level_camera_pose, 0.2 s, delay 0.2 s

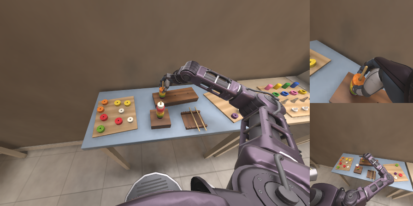R 42 388 437, -37 93 -8, -22 0 98, 28, tips 13 18 105, 20 58 105, 6 59 105, -9 35 50, -18 34 45. Base. Camera 1352, 0 76 65, 100 0 0
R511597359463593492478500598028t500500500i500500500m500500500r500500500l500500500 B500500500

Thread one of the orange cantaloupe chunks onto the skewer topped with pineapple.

R511597359463593492479500598013t500506499i500497499m499497499
